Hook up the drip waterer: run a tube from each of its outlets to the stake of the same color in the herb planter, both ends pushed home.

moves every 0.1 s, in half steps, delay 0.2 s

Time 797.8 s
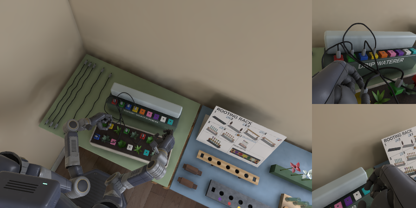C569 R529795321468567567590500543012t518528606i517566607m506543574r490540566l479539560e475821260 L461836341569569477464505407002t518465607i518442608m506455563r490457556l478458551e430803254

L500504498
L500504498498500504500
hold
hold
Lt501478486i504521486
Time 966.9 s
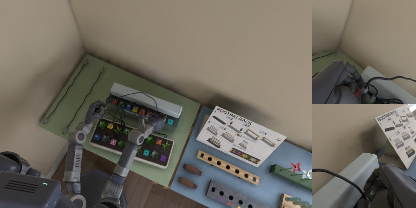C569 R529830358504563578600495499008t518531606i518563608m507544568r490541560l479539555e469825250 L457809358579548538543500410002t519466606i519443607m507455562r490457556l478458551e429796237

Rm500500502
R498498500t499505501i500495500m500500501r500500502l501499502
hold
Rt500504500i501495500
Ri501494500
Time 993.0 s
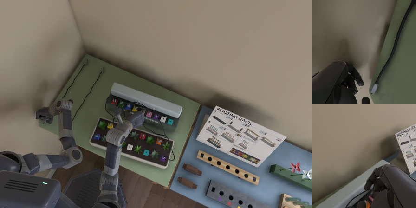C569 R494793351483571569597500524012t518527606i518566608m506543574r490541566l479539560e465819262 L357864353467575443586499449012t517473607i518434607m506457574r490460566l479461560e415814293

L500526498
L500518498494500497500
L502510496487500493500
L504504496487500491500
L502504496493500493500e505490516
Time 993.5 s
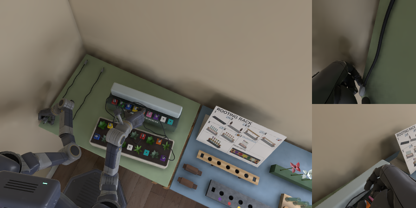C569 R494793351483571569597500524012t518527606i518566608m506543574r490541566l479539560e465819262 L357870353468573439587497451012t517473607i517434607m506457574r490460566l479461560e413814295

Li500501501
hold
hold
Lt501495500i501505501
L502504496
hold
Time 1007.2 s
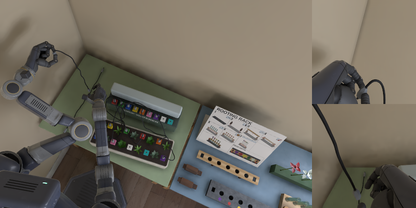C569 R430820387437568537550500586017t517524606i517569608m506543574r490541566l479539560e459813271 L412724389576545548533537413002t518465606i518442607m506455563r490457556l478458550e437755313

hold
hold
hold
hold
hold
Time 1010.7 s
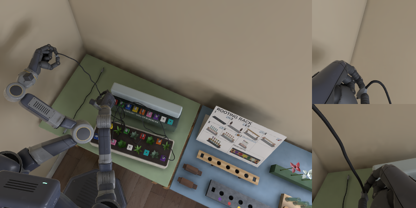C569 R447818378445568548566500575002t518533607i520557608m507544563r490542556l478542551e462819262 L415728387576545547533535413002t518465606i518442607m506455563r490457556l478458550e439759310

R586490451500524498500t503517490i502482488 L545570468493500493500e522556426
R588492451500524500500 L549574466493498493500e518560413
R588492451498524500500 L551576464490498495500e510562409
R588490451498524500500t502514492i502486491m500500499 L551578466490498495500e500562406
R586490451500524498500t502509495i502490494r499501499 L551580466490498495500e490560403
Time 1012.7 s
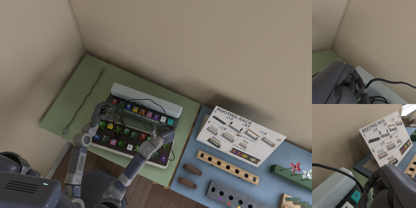C569 R539818337499570571600501501003t519533607i518557608m507545562r489543555l478542551e472826248 L466806355582542539543501410002t518465606i518442607m506455563r490457556l478458550e428795233

R497524512 L498500498
Rt500509496i501490495
hold
hold
R498498500
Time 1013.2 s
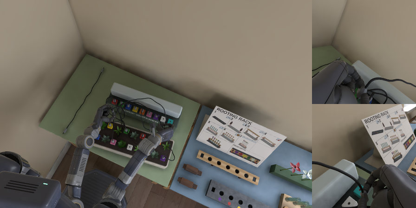C569 R539827342499571571600501501003t518533607i519557608m507545563r489543555l478542551e472826247 L468809354582542539543500410002t518465606i518442607m506455563r490457556l478458550e427794232

hold
hold
L496498500
hold
hold
hold
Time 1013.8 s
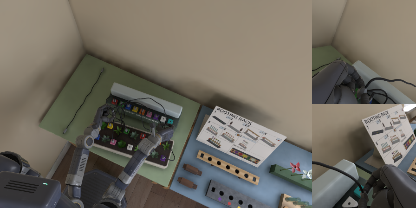C569 R539827342499570571600501501003t518533607i518557609m507545563r489543555l478542551e472826247 L468809354582542539543500410002t518465606i518442607m506455563r490457556l478458550e427794232

L498500500
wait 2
R497502512502500498500
R496506524504500498500
R495510534504500498500
R497512540506500499500
R497514538
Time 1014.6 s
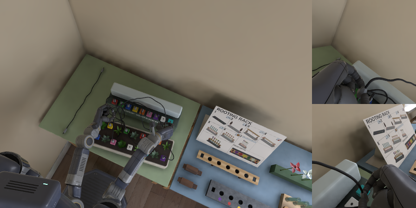C569 R539828345499569572600500501003t518533607i518557609m507545563r489543555l478542551e472826248 L468809354582542539543500410002t518465606i518442607m506455563r490457556l478458550e427794233

R495516530504500498500
R496516520
R497514512
R497512506
R498512502
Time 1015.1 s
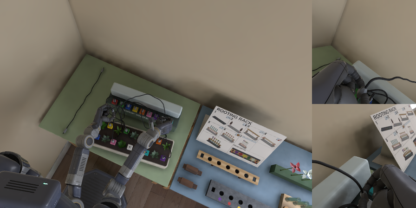C569 R539832354500567574600499501003t517533607i518557609m507545563r489543555l478542551e472824252 L468809354582542539543500410002t518465606i518442607m506455563r490457556l478458550e427794233

R498508500
R498506498
hold
Rt501511495i502489494
Rt501513493i502487492
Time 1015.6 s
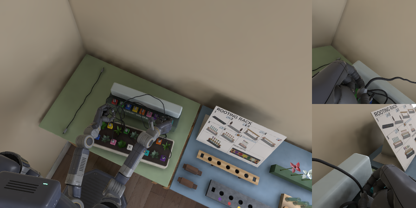C569 R539835355500567575600499501003t518533607i518557609m507545563r489543555l478542551e472824252 L468809354582542539543500410002t518465606i518442607m506455563r490457556l478458550e427794233

Rt501515492i503486491
Rt502518490i503483489
R500502500t503522487i501480486
R500506498t504523486i504478484
R498510498504494496500t504524485
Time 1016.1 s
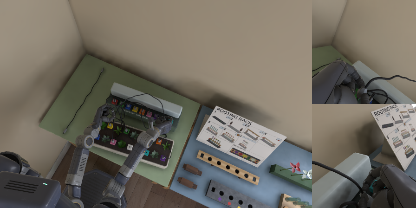C569 R539835355500567575600499501002t517534607i520556609m507545563r489543555l478542551e472824252 L468809354582542539543500410002t518465606i518442607m506455563r490457556l478458550e427794233

R498512496511490493500
R498514498498496496500
R496512500480506502500
R496510502489512507500
R496508500511514507500
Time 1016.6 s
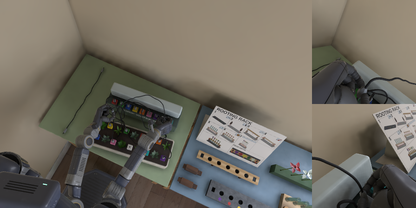C569 R539836354500566575600496504002t519533607i518556609m507545563r489543555l478542551e472824252 L468809354582542539543500410002t518465606i518442607m506455563r490457556l478458550e427794233

R496508498505506508500
R496508500485494509500
R496506502488492503500
R494508501503496494500
R494508499507498493500
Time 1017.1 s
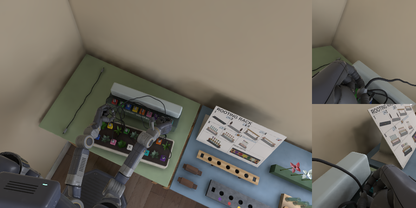C569 R539836354498569572600502500002t519534607i518557609m507545563r489543555l478542551e472824254 L468809354582542539543500410002t518465606i518442607m506455563r490457556l478458550e427794233

hold
hold
hold
hold
hold
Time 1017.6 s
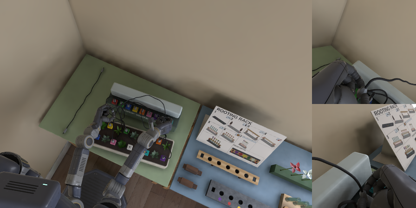C569 R539836354500567575600498502002t519533607i518557609m507545563r489543555l478542551e472824251 L468809354582542539543500410002t518465606i518442607m506455563r490457556l478458550e427794233

R494510499506494497500
R492512499511490493500
R492512499494498497500
R494510501480508504500
R494512501495512508500
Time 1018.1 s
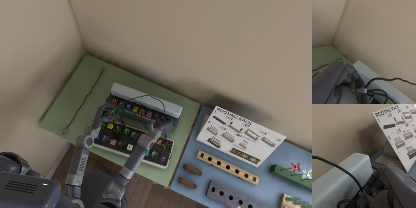C569 R539836354499563578600495505002t519534607i518557609m507545563r489543555l478542551e472825249 L468809354582542539543500410002t518465606i518442607m506455563r490457556l478458550e427794233

R496512500513512509500
R496510498501502508500
R498510502483492507500
R496510502488492501500
R492510499503498494500
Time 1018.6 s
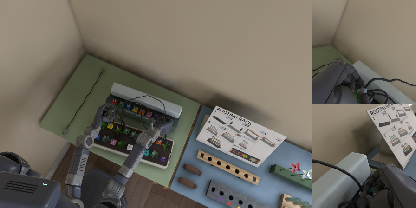C569 R539836354501565576600500498002t520534607i518557609m507545563r489543555l478542551e471824251 L468809354582542539543500410002t518465606i518442607m506455563r490457556l478458550e427794233

R492510499506500495500
hold
hold
hold
R494508499t501523485i505479484r500500501
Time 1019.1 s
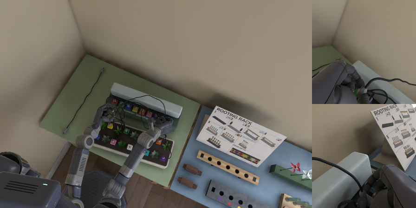C569 R539837354500566575600498501002t520534607i518557609m507545563r489543555l478542551e472824251 L468809354582542539543500410002t518465606i518442607m506455563r490457556l478458550e427794233

R494506499t499516490i503486490m500499503r500500503l501498502
R494504499t498504497i500498496m500498507r501496505l502497504
R494500499t498498500i499506499m500500508r500499506l501498506
R496488500t498497500i499506499m500500506r500499504l500499504
R500476500t498496500i499506500m500500502r500500503l500500503
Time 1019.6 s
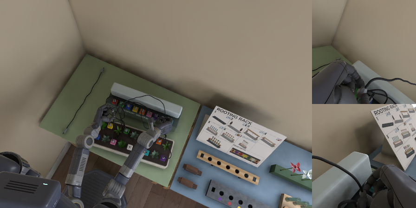C569 R539837354500567575600498501002t520534607i519557608m507544566r490542558l478540552e472825251 L468809354582542539543500410002t518465606i518442607m506455563r490457556l478458550e427794233

R502466500m500500502r500500502
R502468498t499498500i500500501m500500502r500500502l500500502
R500480500i500499500m500500503r500500502
R498492500l500500502
Ri500499500r500500501
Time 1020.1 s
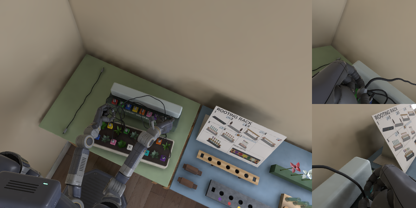C569 R539831355500567574600499501009t517531606i518564608m507544572r490541564l478539557e472824253 L468809354582542539543500410002t518465606i518442607m506455563r490457556l478458550e427794233

Rr500499501l501500501
Rt501500500
hold
R496498500
R494498501t501500500
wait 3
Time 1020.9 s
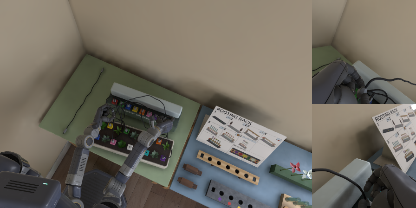C569 R539830355500567574600499501008t517531606i518563608m507544574r490540566l479539560e472824253 L468809354582542539543500410002t518465606i518442607m506455563r490457556l478458550e427794233

Rt501504500i501495500
Rt500505500
Ri501495500
Ri501495500 Lt502493497i501507497
Rt500501500i500495500
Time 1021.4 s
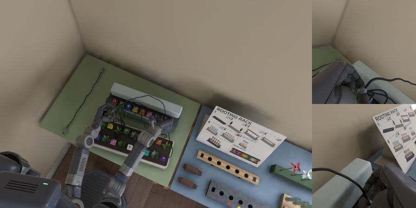C569 R539830355500567574600499502002t518534606i519559608m507544574r490540566l479539560e472824254 L468809354582542539543500410002t518465606i518442607m506455563r490457556l478458550e427794233

Rt500501500i500495500
Rt500502500i500495499
Rt501503500i501495499
Rt500504500i501495498
Rt500505500i501495498
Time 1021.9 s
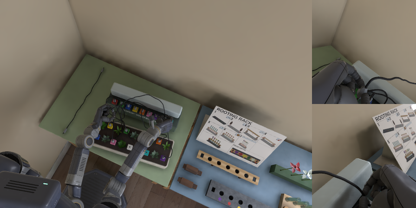C569 R539830355500567574600499502000t517536606i519553608m507544574r490540566l479539560e472824254 L468809354582542539543500410002t519465606i518442607m506455563r490457556l478458550e427794233

Rt500502499i500497498
Rt502514491i503486490m500500498r500500498l500500498
Rt504524482i506477480m500500497r500500497
Rt505528477i507474475m500500497l501500497
Ri506475477m500500497r500500497
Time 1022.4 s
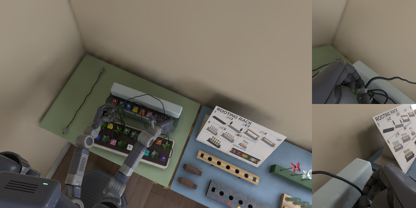C569 R539830355500567574600499502000t518538606i519551608m507544573r490540565l479539559e472824254 L468809354582542539543500410002t519465606i518442607m506455563r490457556l478458550e427794233

Rm500500497r500500497l501501498
Rm500500497l500500498
Rt504527478i506475477m500500497r500500497l500500498
R498498498m500500497l500500498
R498504498m500500497r500501497l500501498
R496510498500496500500m500500497l500501498
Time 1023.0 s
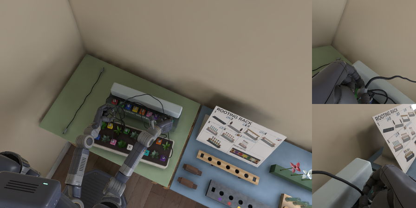C569 R539830355500567574600499502000t518540606i520551607m507544568r490540560l479540555e472824254 L468809354582542539543500410002t519465606i518442607m506455563r490457556l478458550e427794233

R496516498500486500500m500500497r500501498l500501498
R498522498498484500500m500501498r500501499
R500528496498502502500r500501499l500501499
R499534494496518502500l500501499
R498538496496526502500r499501499
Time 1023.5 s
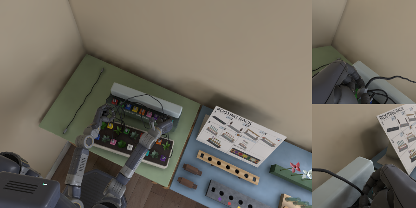C569 R538831355495566575600498509000t518540606i520551607m507544563r490541557l478541552e473824252 L468809354582542539543500410002t519465606i518442607m506455563r490457556l478458550e427794233

R501540494496522502500r499501499
R505538492494502503500
R507536493494482503500r500501500
R505534492494476503500t504527480
R502528496496480502500
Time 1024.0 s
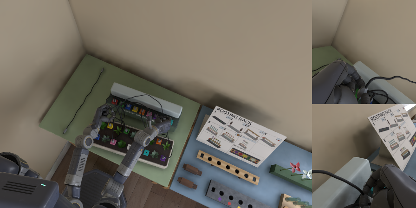C569 R538832355502565576600498499000t519540605i520550606m507545563r490542556l478542551e472824252 L467809354582541539543500410002t519465606i518442607m506455563r490457556l478458550e427794233

R500522498496500502500
R498520498496516502500
hold
hold
hold
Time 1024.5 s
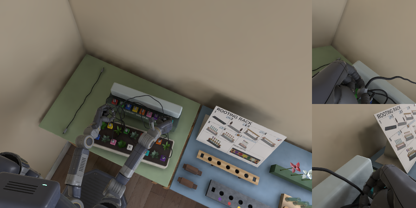C569 R539833355499566575600498503000t519540605i520551606m507545563r490543556l478542551e472824252 L468809354582542539543500410002t519465606i518442607m506455563r490457556l478458550e427794233

hold
hold
R498514496t503525482i505477481 Lt500492497i501508495
R498506496t501513492i502489491m500499504r500499502l501499503 Li502508495
R498502498t499497500i499507499m499499509r500498506l501497505 Lt500490496i502510494
R498498498t499489502i498515501m499500508r500497507l501498507
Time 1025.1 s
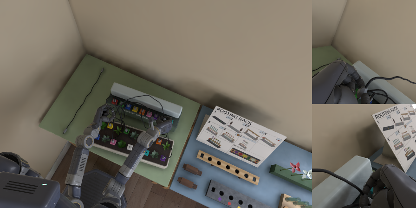C569 R539833355499566575600499502000t519540605i520550607m507545563r490543556l478542551e472824252 L468809354582542539543500410002t518465606i518442607m506455563r490457556l478458550e428794233

R498498496t499486503i497516502m500500506r500499507 Le490514501
Rt499486503i498512502m500499503l500500504 Le475532506
Rt499491500i499503500m500500502r500500502 Le467542509
R496498500t500495499r500500501 Le465546513
Rt500498499i500498500m500500501 Le462548517
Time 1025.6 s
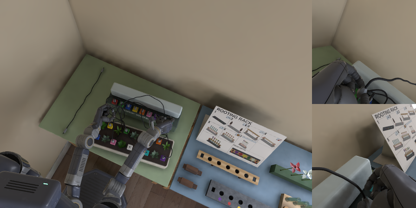C569 R539832354499567574600499502014t517526608i517568608m506543573r490540565l479539559e472824253 L468809354582542539543500410001t517465606i518442607m506455563r490457556l478458550e425798233

Rt501500499 Le458548520
Rt501502500i500499500 Le456546524
Rt501503500 Le453546528
Rt501503500 Le451546534
Le449544538
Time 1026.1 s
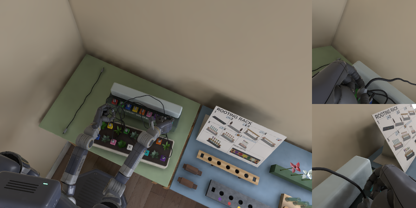C569 R539832355499567574600499502015t517525606i517566608m506543574r490540566l478539560e472824253 L468809354582542539543500410001t517465606i518442607m506455563r490457556l478458550e414810238

Rt500502500 Le448542544
Le450538546
Le452532546
Rt500501500 Le456526546
Le460520545
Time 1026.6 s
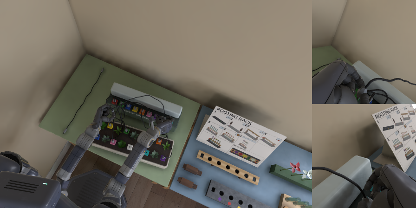C569 R539832355499567574600499502012t517528606i517566608m506543574r490540566l478539560e472824253 L468809354582542539543500410001t517465606i518442607m506455563r490457556l478458550e400822248

Le464516541
Le471512536
Le475510530
L498498498e480506526
Rt501499501 Le484504523
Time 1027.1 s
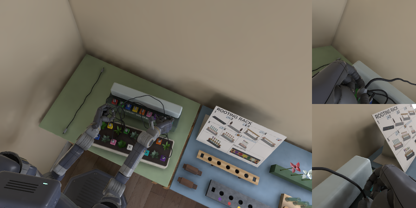C569 R538832355499567574600499502011t517529606i517566608m506543574r490540566l478539560e472824253 L468809354582542539543500410001t517465606i518442607m506455563r490457556l478458550e390827260

Le486504521
R499498494 L500494498
R499494484 L507482493498502500500
R498490472 L515470485498506500500e526496504
R499484460 L522458482496508500500e538494505
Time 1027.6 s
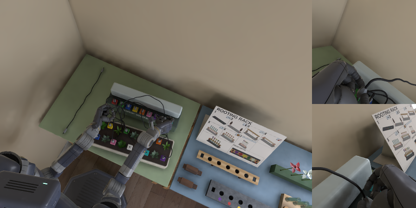C569 R538832354499567574600499502011t518528607i517566608m506543574r490540566l478539560e472824252 L468809354582542539543500410001t517465606i518442607m506455563r490457556l478458550e385828266

R500474454 L528448478494508499500
R501460446t499500500 L534438473494510501500
R501448440 L539430469492512501500
R500438434 L543422466490512503500t502491496
R506438430500496500500 L544418460490512505500
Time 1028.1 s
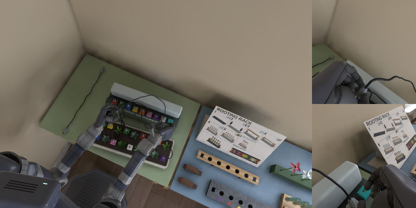C569 R539823340499567574600499502011t517528607i517566608m506543574r490540566l478539560e471827244 L477793347585544528534494406001t517465606i518442607m506455563r490457556l478458550e402824267

R520444433500484502500 L542418453489512507500
R531452444502474502500 L539422445487510509500
R538460455502468500500 L538428437485506513500
R542468459502464500500 L532446429487502517500t502490495
R541470461502464500500e552478555 L521478418490494521500
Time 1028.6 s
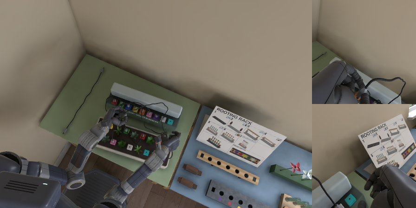C569 R544810325489566574599500515011t517528607i517566608m506543574r490540566l478539560e474827244 L488774335584552516527486405001t518465606i518442607m506455563r490457556l478458550e423812267

R539468461504464500500e561470555 L507514414494486522500t502487494i502512493
R539466463502464500500 L490550427500480518500t502485493i503514491
R539468463502466500500 L481576442507478515500t503483491i504516489
R535470467502466502500 L476590454509476509500t503482490i504518488
R533474469502470502500 L473594462512476505500t502485492i503516490
